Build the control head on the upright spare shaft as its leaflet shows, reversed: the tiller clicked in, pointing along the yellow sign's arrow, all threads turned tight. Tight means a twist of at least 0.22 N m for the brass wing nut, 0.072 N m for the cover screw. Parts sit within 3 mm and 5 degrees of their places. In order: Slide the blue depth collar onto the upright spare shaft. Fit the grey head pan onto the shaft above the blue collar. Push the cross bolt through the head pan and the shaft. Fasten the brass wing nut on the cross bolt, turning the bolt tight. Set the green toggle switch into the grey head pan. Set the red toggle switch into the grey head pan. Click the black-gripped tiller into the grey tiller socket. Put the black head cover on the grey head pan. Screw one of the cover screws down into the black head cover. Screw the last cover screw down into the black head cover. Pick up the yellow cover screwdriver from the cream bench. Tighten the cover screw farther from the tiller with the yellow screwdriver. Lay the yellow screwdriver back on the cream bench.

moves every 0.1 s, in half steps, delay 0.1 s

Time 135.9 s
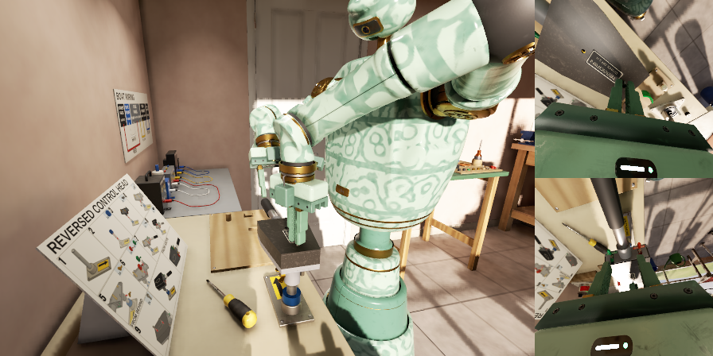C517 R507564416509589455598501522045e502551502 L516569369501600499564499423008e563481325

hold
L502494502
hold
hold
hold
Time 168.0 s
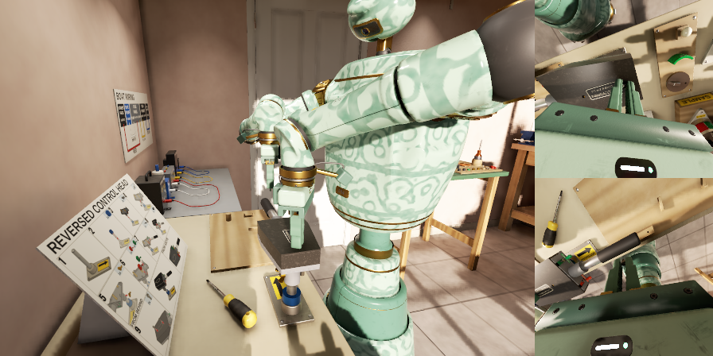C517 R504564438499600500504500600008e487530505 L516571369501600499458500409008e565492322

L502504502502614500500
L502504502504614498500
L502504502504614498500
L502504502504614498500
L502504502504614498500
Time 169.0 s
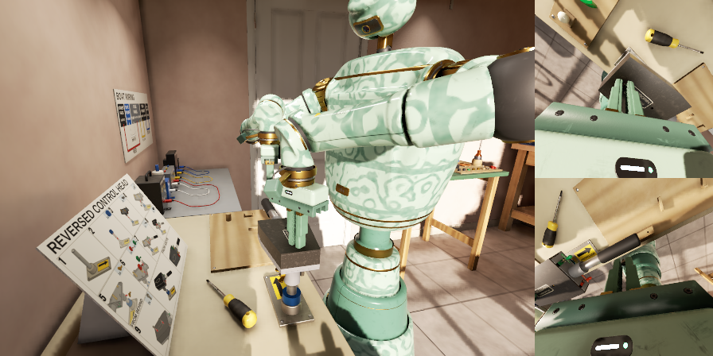C517 R504564439499600500504500600008e488530505 L516571369501600499441501581008e567501321

L502504500504614500500
L502504502502614500500e502514500
L502504502502614498500
L502504502504614498500
L502504504504614498500
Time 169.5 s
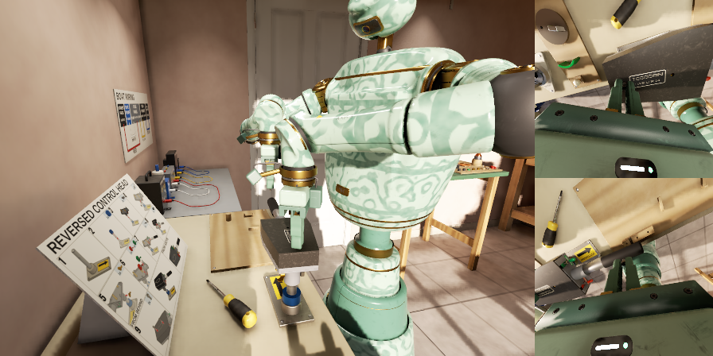C517 R504564438499600500504500600008e488530505 L516571369501600499540501592008e568505321

L502506504504590500518
L502506506502546498500
hold
hold
hold
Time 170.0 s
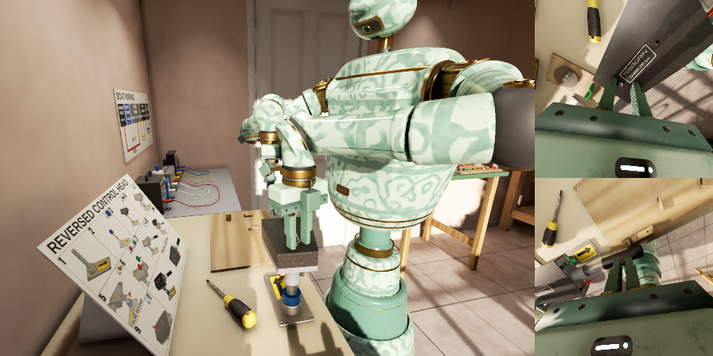C517 R504564439499600500504500600008e488530505 L517571369501600499585500553026e569509321

hold
hold
L498504500
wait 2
R506492466500494500500 L498476500
R512486435500482500500 L500450496502494500503
R515486425500452500500e497486422 L503444484508464502500
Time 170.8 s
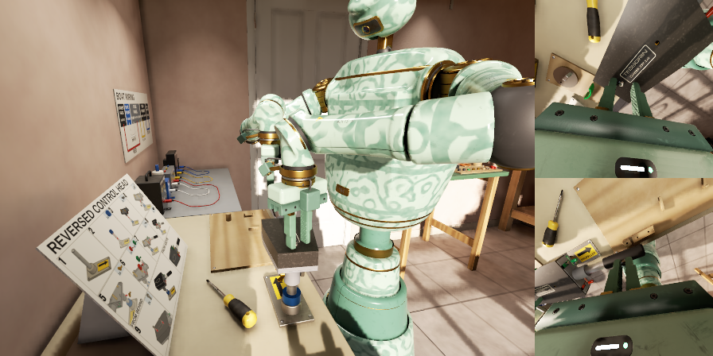C517 R505564436499600500502500600008e487529502 L516569369502600499585499553026e569507321

R516490433500422500500e504496432 L509456477514434501505
R513492445498408500500e507496444 L509470479518416499500
R509494452498406500500e509498454 L507482480518410495503
R507496456498406500500e509496458 L507492480521408491500
R509496456498406500500e511502459 L507496480521408489503
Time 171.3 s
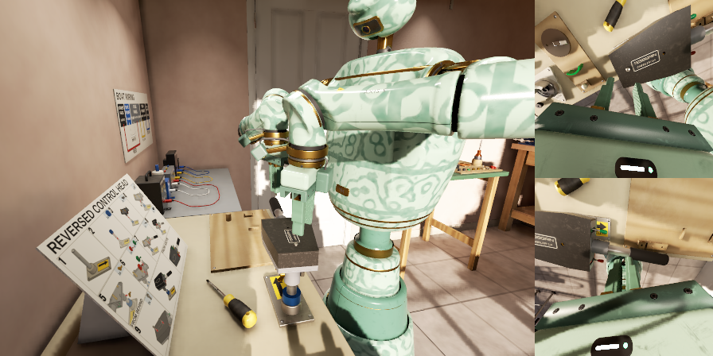C517 R508561419500600501439499579008e488527485 L518559364498599512541489591034e578501316

R511496455498406500500e513502459 L507496478521410485500
R511498455498408500500e512498461 L507498480523412483503
R509498456498408500500e514494461 L507500480523412479500
R509500456498406500500e518502461 L507502480524412475503
R509500452496406502500e521504459 L507500480524414471500
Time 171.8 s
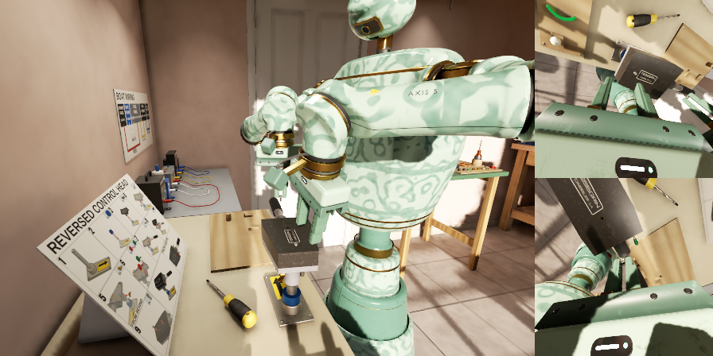C517 R510561407500600501400500504008e492526473 L520559359494595531457470585040e590500313

R509504446498410500500e529512454 L507502480526416470500
R512514439498430500500 L507502478526418468500
R514526437498454500500 L507502478528418464500
R509532456498476502500 L510502473529420460500
R503534482 L510504467527426460503
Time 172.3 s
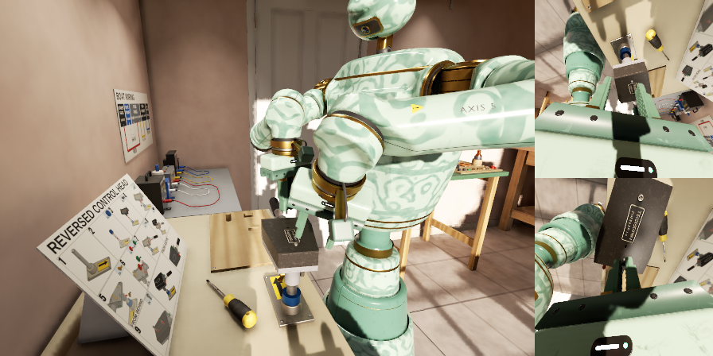C517 R513564391501600501421501439008e502530459 L522559353490587548404478520043e597500312

R500522498 L510512465518452473500
L512516465509476487500
L509512477
hold
hold
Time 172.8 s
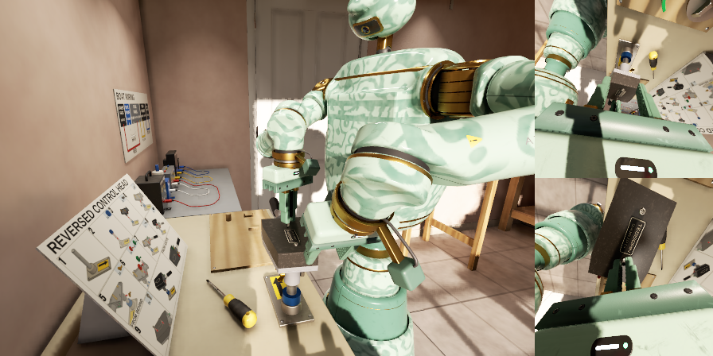C517 R513569389500600500423500436008e505534458 L524562344488582556402499479046e602501311

hold
L500498502500500500500
hold
hold
R502504502
R502508502500500502500
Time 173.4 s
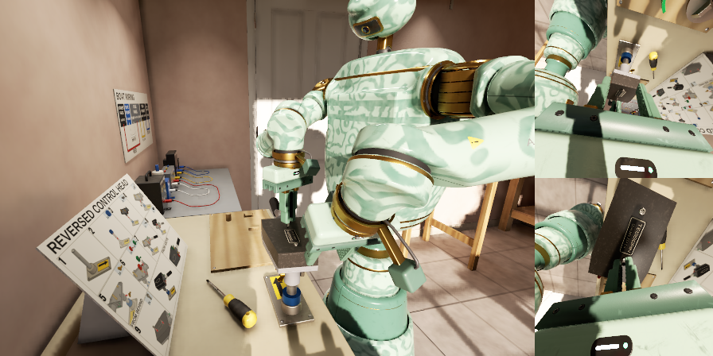C517 R513569389500600500423500436008e505534458 L524562344488582556402499479046e602501311

R502512502
R502510502
R500506500
hold
hold
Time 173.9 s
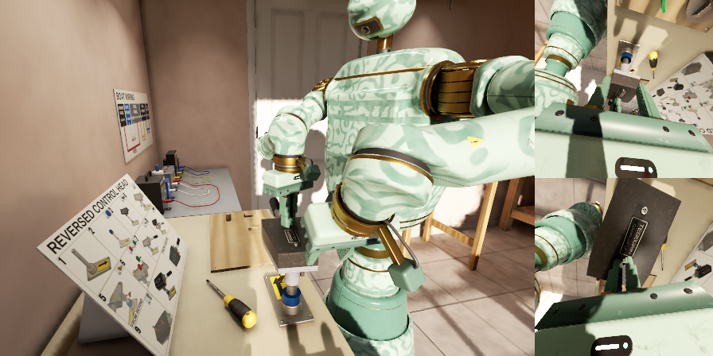C517 R513571389499600500423499436008e506536458 L524562344488582556402499479046e602501311

R502500502
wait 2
R500502500
R500504500500508500500
R502504500500548500500
R502500500498590500500e490490503
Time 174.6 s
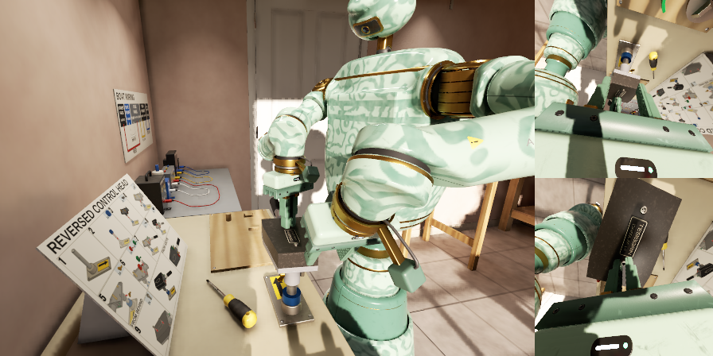C517 R513572389499600500419499441008e506536458 L524562344488582556402499479046e602501311

R500500500498612498500
R500500500500616498500
R502500500500614498500e488480501
R502500500500614498500
R502500500500614498500
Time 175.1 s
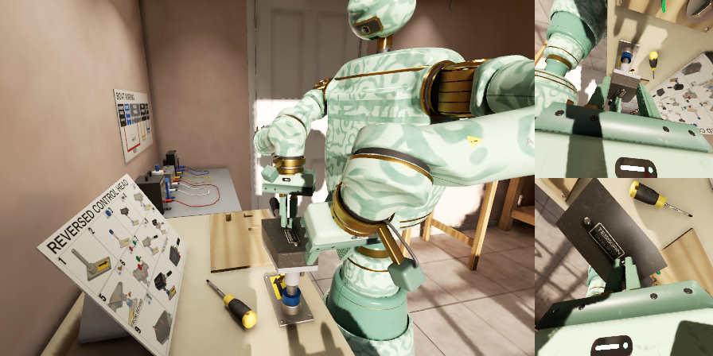C517 R513572390499600499408499539008e503531459 L524562344488582556402499479046e602501311

R500500500500616498500e488482501
R500500500500616498500
R500500500500616500500
R500500500500616500500
R500500500500614498500e490480501
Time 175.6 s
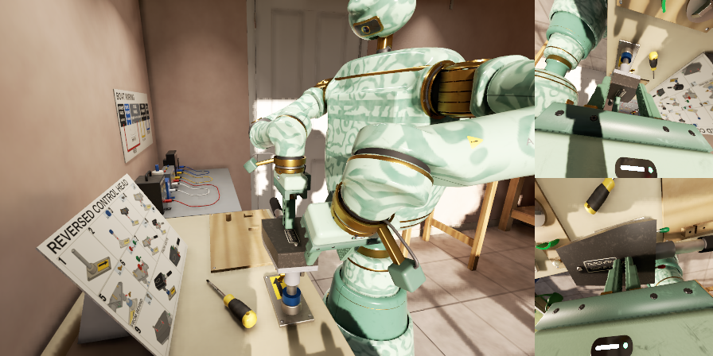C517 R513572389499600499492500600008e499525460 L524562344488582556402499479046e602501311

R500500500500614498500
R500500500500616498500
R502500500500618498500e492480500
R502500500500614498500 Le496494500
R502500500500614498500
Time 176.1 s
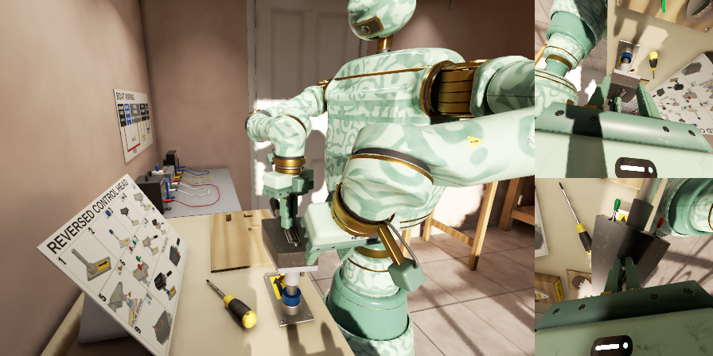C517 R513572389499600500584501554008e497519459 L524562344488582556402499479046e602501311

R502500500500616498500
R502500500500616498500
R502500500500616498500e496478498
R502500500500614498500
R502500500500614498500
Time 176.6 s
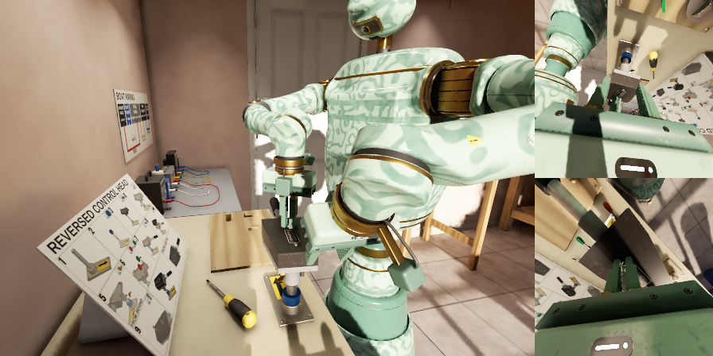C517 R513572390499600500587501451008e495512459 L524562344488582556402499479046e602500311

R502500500498616498500
R502500500498616498500
R502500500500616498500e498476498
R502502500500608498500
R502502500500568500500
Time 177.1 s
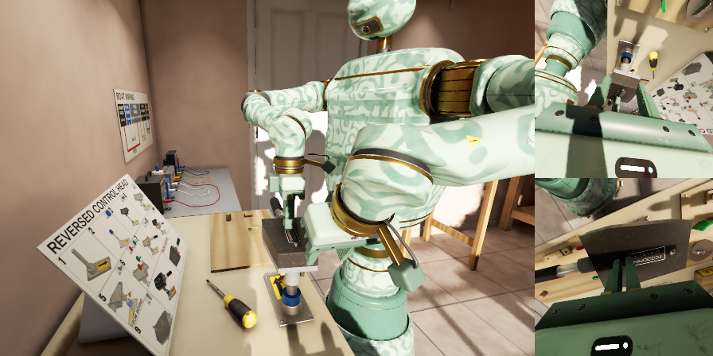C517 R513572390499600500499500400008e494505458 L524562344488582556402499479046e602500311

hold
hold
hold
R502502500500500500518
R500502502500490500500
R500502502500448500500
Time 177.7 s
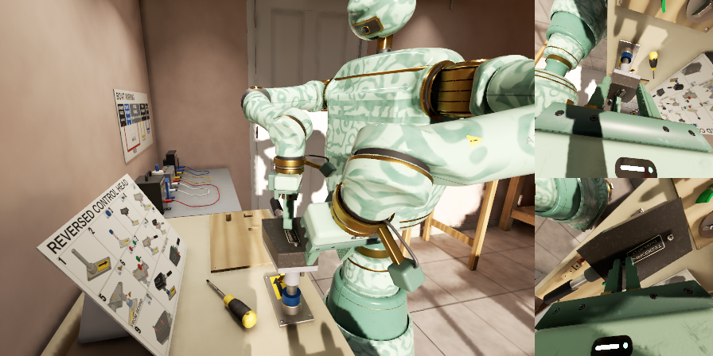C517 R513572390499600500478500402016e494502457 L524562344488582556402499479046e602500311

R500498502500404500500
R500498500500384500500
R500500500500380502500
R500500500500380502500e504536506
R500500502500380502500
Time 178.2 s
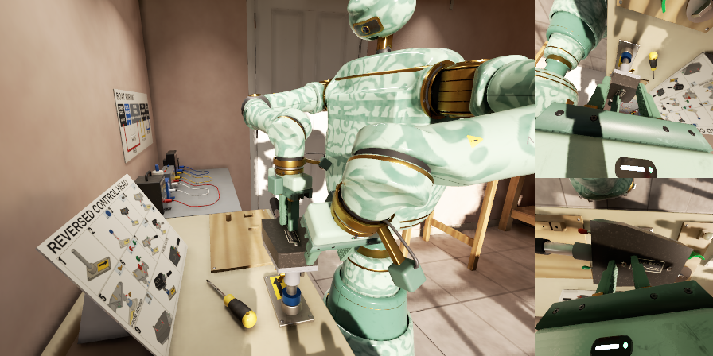C517 R513572390499600500556500417026e494508459 L524562344488582556402499479046e602500311

R500500502500380502500
R500500502500380502500
R500498500500382502500
R500498500500380502500
R502500500500380502500e510530501
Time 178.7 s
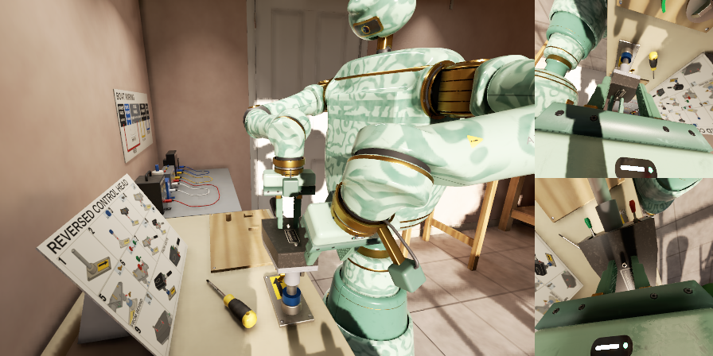C517 R513572390499600500599501515026e495516460 L524562344488582556402499479046e602500311

R502500500500380502500
R502500500500380502500
R500500500500380502500
R500500502500380502500e512528501
R500500502500380502500
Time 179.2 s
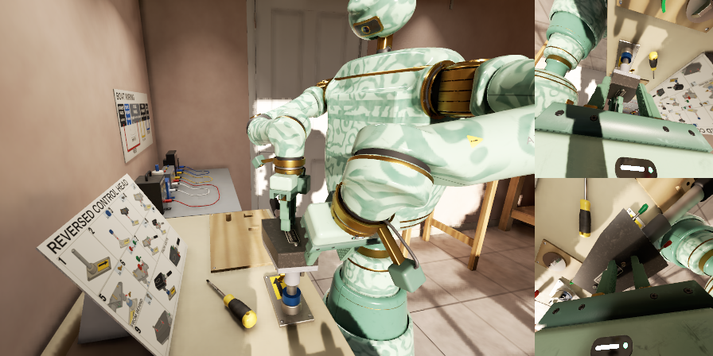C517 R513573390499600500529501596026e498523460 L524562344488582556402499479046e602500311

R500500502500382502500
R500498500500382502500
R502498500500380500500e514524499
R502500500500380500500
R500500500498380502500
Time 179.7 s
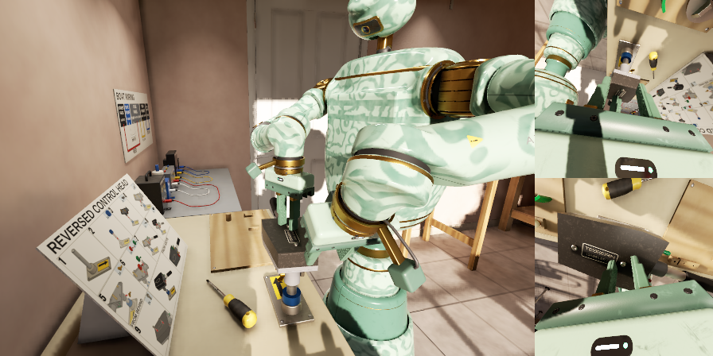C517 R513572390499600500427500568026e501529460 L524562344488582556402499479046e602500311

R500500502498380502500
R500500502500378502500e518524497
R500500500500380502500
R502502500500380502500
R502502502500388502474
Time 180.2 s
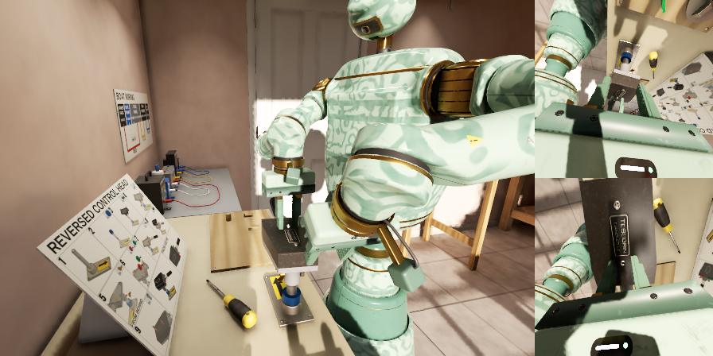C517 R513573390499600500407499464026e505535459 L524562344488582556402499479046e602500311

R500500502500430500500e514516497
R500500500
hold
R502500500500508500500
R502500500500550500500
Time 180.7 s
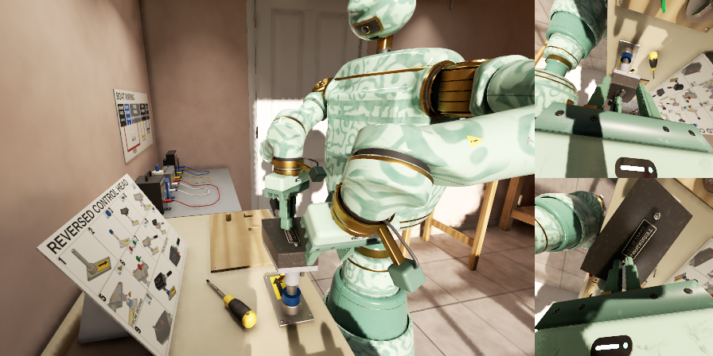C517 R513573390499600500439500421008e508538458 L524562344488582556402499479046e602500311

R502500500500594500500
R502500500500616498500
R500500500500620498500e486484503
R500500500500620500500
R500500498500620500500
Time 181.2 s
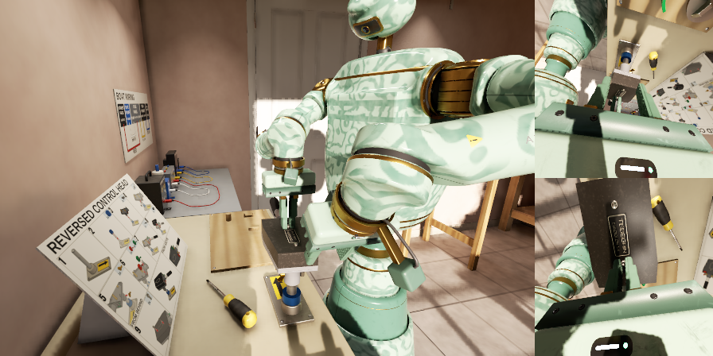C517 R513573390499600500401499490008e504534459 L524562344488582556402499479046e602500311

R500500498500620498500
R500500500500620498500e488484503
R498500500500620500500
R498500500500620500500
R498500500500620500500
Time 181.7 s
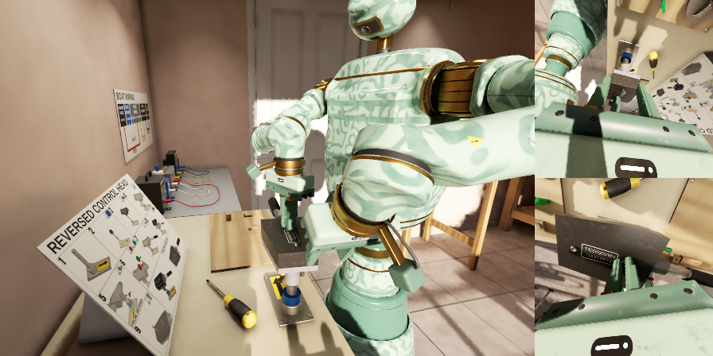C517 R513573390499600500447500585008e500528460 L524562344488582556402499479046e602500311

R498500500500620500500e492482502
R498500502500620500500
R498500502500620500500
R498500504500622500500
R500502504500622498500
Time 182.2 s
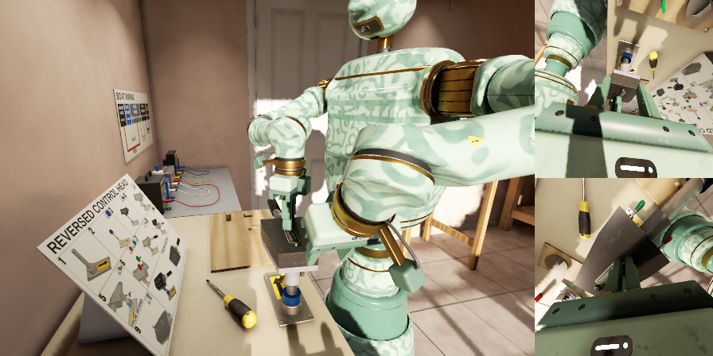C517 R513573389499600500553501585008e498522460 L524562344488582556402499479046e602500311

R500502504500620498500e492480502
R500502506500620498500
R500502506500620498500
R502502506502620498500
R502502506502620498500e496478496
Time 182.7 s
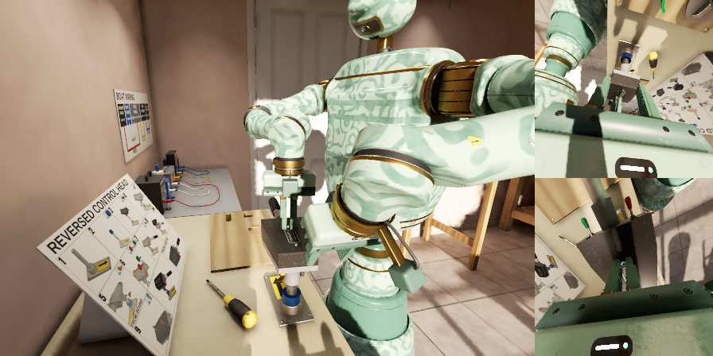C517 R513573389499600499599501488008e495515459 L524562344488582556402499479046e602500311

R502502506500622498500
R502502504500620498500
R504502504500618498500
R504502504500620498500
R504502502500612498500
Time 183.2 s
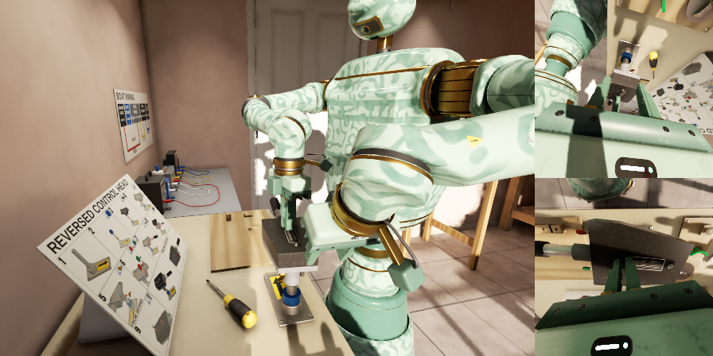C517 R513573389498600500533500405008e494508458 L524562344488582556402499479046e602500311

R504502502500570498500
R504502502500526498500
hold
hold
R504502500500498500518
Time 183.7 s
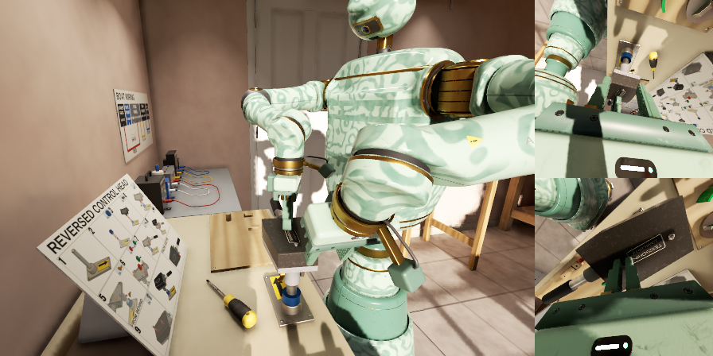C517 R513573390499600500479500402008e494503458 L524562344488582556402499479046e602500311

hold
hold
hold
R502502502500472500500e500516504
R502500502500426500500
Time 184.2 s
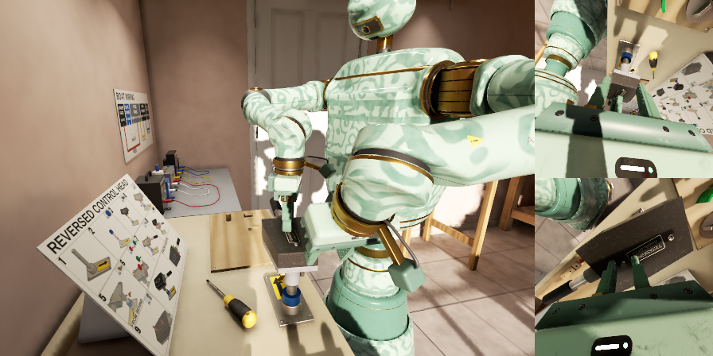C517 R513573390499600500479500402026e494503457 L524562344488582556402499479046e602500311

R500498502500392500500
R500498502500380502500
R500498500500380502500
R502500500500380502500
R502500500500378502500e506534504
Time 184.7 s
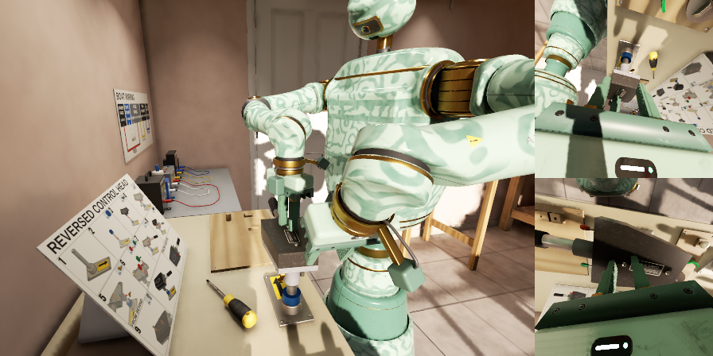C517 R513573390499600500565501424026e494510459 L524562344488582556402499479046e602500311

R500500502500378502500
R500500502500380502500
R500498500500380502500
R502498500500380502500
R502500500500380502500e510530501
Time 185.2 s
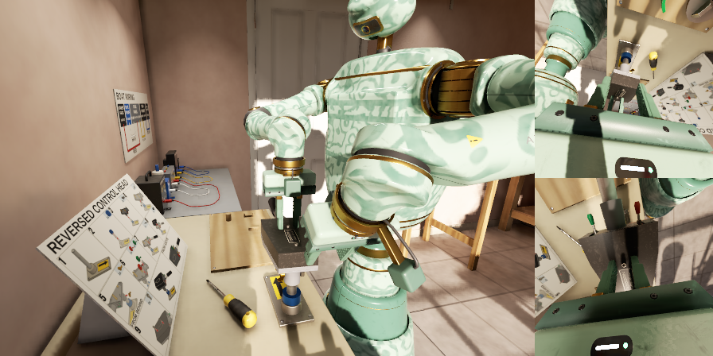C517 R513573390499600499597501526026e496518460 L524562344488582556402499479046e602500311

R500500500500380502500
R500500500500382502500
R500500502500380502500
R502500502500380502500e512526501
R502500502500380502500
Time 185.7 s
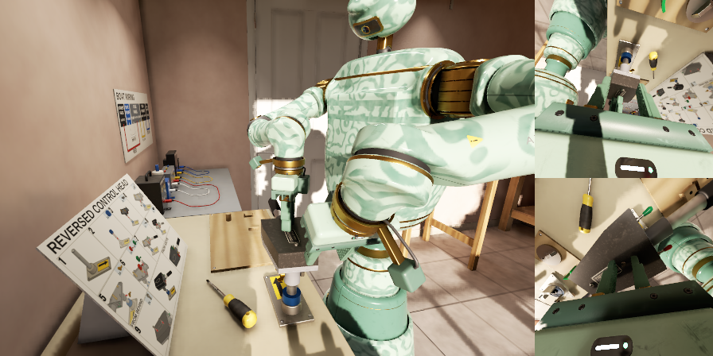C517 R513573390499600500519501598026e498524460 L524562344488582556402499479046e602500311

R500500500500380502500
R500500500500380502500e514524499
R500498500500378502500
R500498500500380502500
R500500502500382502500e516524499
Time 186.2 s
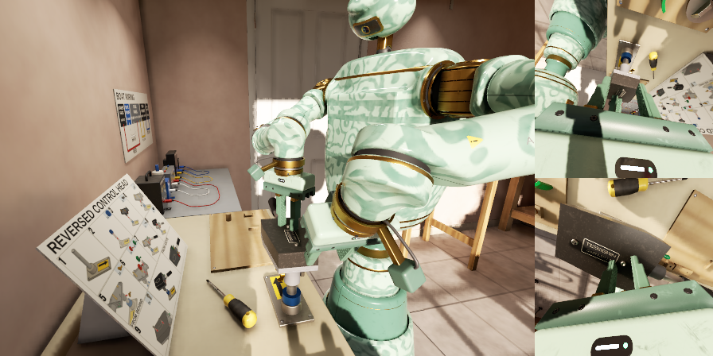C517 R513573390499600500419499559026e502531460 L524562344488582556402499479046e602500311

R500500502498380500500
R502502500500380500500
R502502500500380502500
R502502500500380502500e520524497
R500502500500408500474
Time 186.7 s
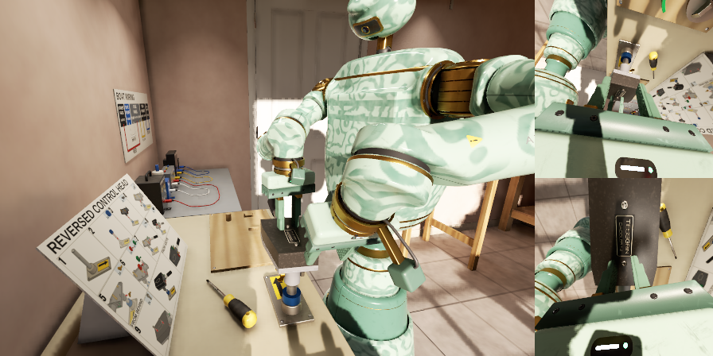C517 R513573390499600500411499453026e506536459 L524562344488582556402499479046e602500311

R500502500500454500500
R502502500
hold
hold
hold
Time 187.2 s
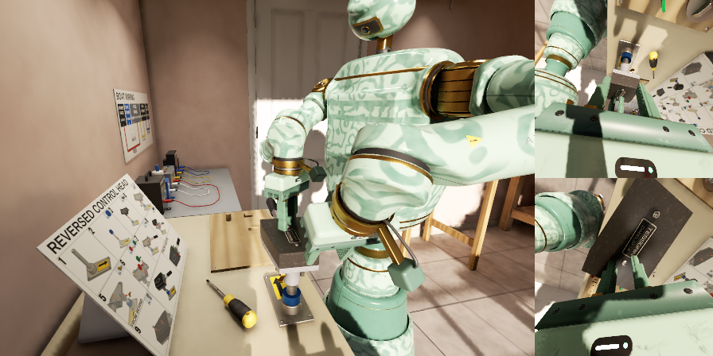C517 R513573390499600500439499421026e508538459 L524562344488582556402499479046e602500311

hold
hold
R502502500500528500500
R502502500500576498500
R502502500500610498500e486486505
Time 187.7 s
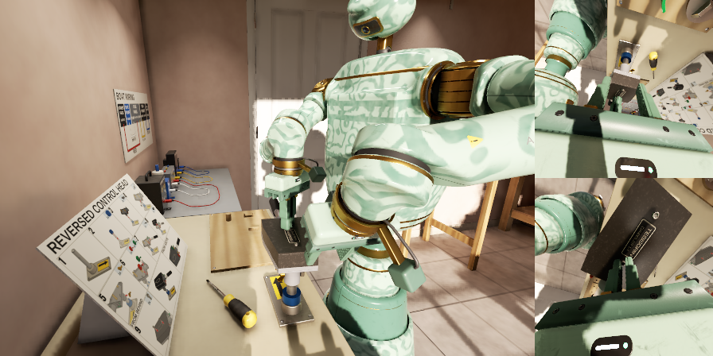C517 R513573390499600500433499426008e508538458 L524562344488582556402499479046e602500311

R502502500500620498500
R500502500500620498500
R500502500500622498500e486482505
R500502500500622498500
R500502500500622498500
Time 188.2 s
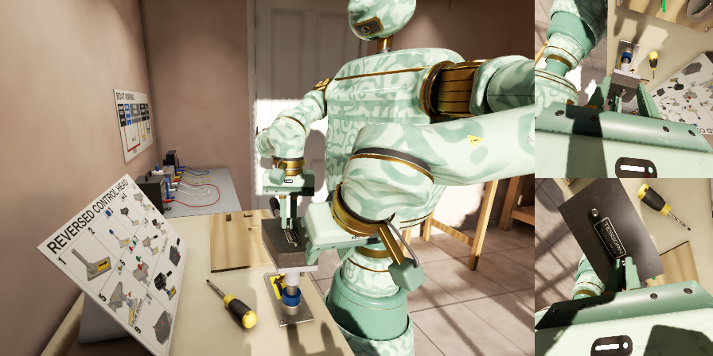C517 R513573390499600500402499522008e503533459 L524562344488582556402499479046e602500311

R498502500500622500500e488484503
R498502500500622500500
R498502500500620500500
R498502500500620500500
R498502502500622500500e490482503
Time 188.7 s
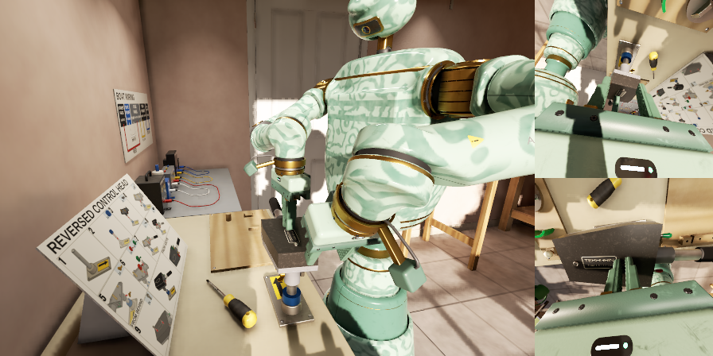C517 R514573390499600500478500598008e500527460 L524562344488582556402499479046e602500311

R498502502500622500500
R498502502500622498500
R498502504500622498500
R498502504500620500500e492482502
R498502504500620500500
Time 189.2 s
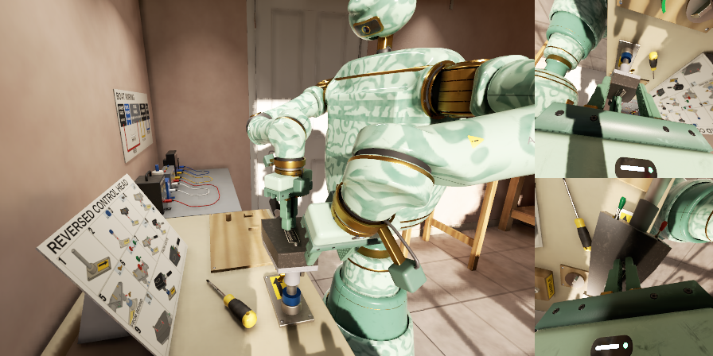C517 R513573389499600500578501562008e497521460 L524562344488582556402499479046e602500311

R500502504500622498500
R500502504500622498500
R500502504500620498500
R502502504500622498500
R502504504500622498500e496478498
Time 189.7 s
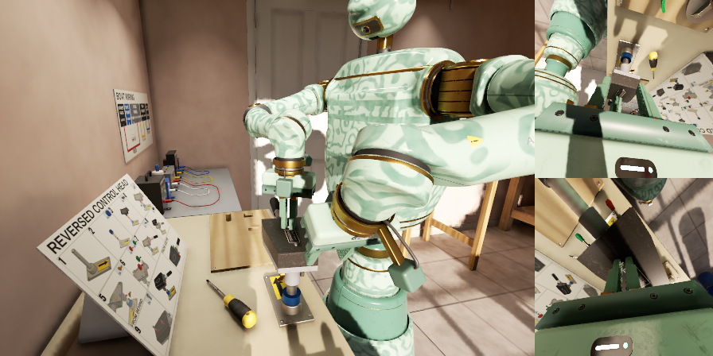C517 R513573389499600499590501456008e495514459 L524562344488582556402499479046e602500311

R502504504500620498500
R502504504500620498500
R504504502500622498500
R504504502500594498500
R502504502500546498500
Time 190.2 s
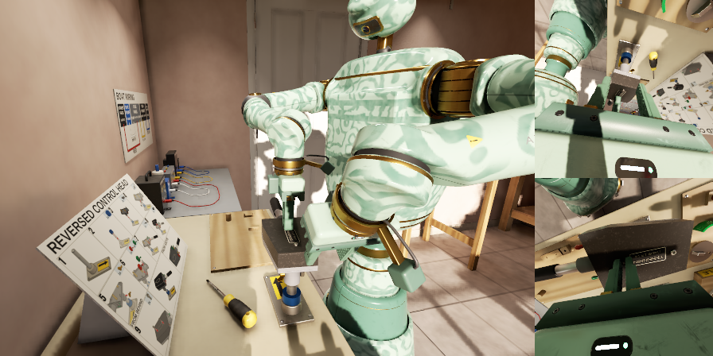C517 R513573390499600500499500400008e494506458 L524562344488582556402499479046e602500311

hold
R502504500500502500500
hold
hold
R504504500500500500518
hold
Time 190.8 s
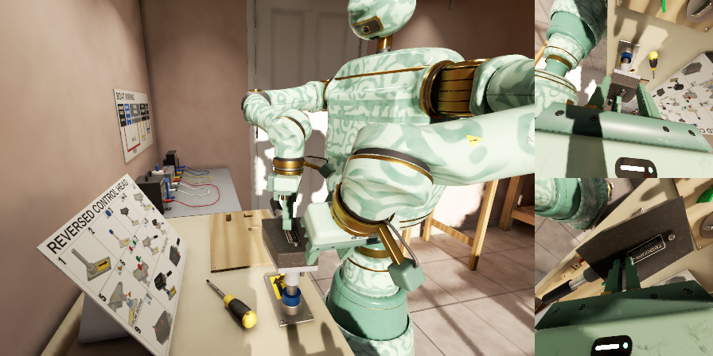C517 R513573390499600500479500402008e494504458 L524562344488582556402499479046e602500311

hold
hold
R502502504500472500500
R502500504500424500500e500526506
R500500502500392500500
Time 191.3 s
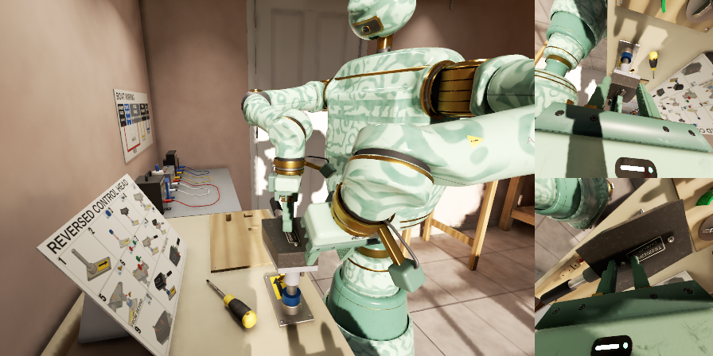C517 R513573389499600500486500401025e494505458 L524562344488582556402499479046e602500311

R498500502500382502500
R500500502500378502500
R500498500500378502500
R500498500500380502500
R500500500500380502500e506532502
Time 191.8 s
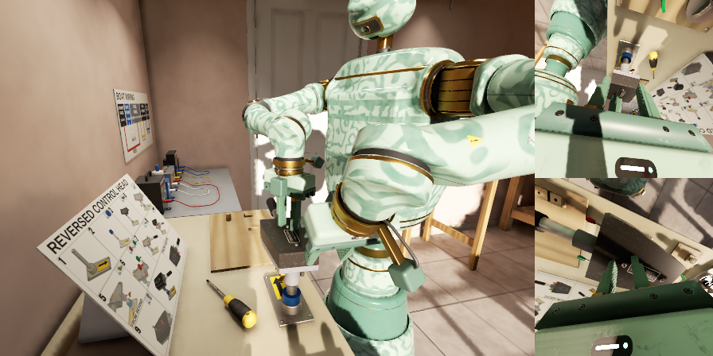C517 R513573390499600500581501441026e495513459 L524562344488582556402499479046e602500311

R502500500500380502500
R502500500500380502500
R500498502500380502500
R500500502500380502500e510528501
R500500500500380502500
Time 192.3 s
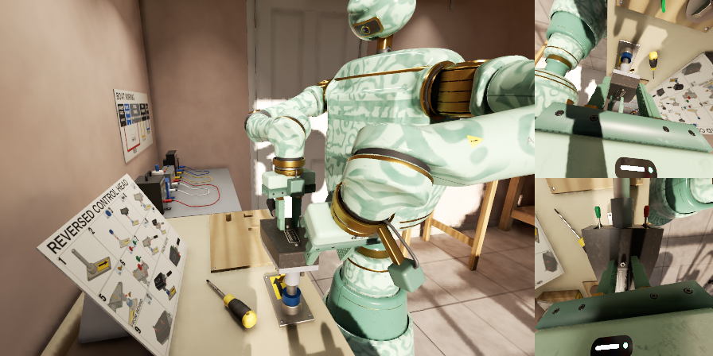C517 R513573390499600500589501546026e496520460 L524562344488582556402499479046e602500311

R502500500500380502500
R502500502500380502500
R500500502500380502500e514526501
R500500500500380502500
R500500500500380502500
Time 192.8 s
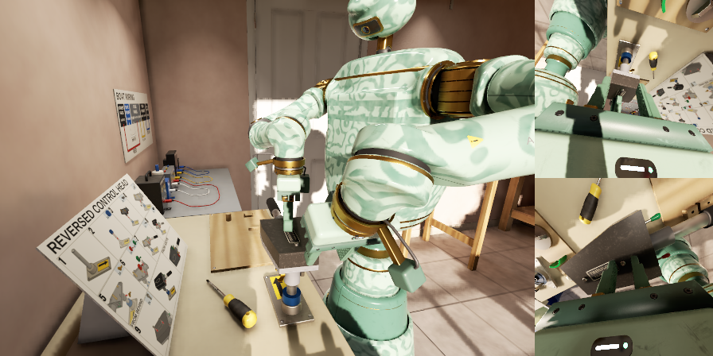C517 R513573390499600500496500600026e499526460 L524562344488582556402499479046e602500311

R500500500500380502500
R502500502500380502500e514526499
R502500502500380500500
R502500500500380500500
R500500500498380502500
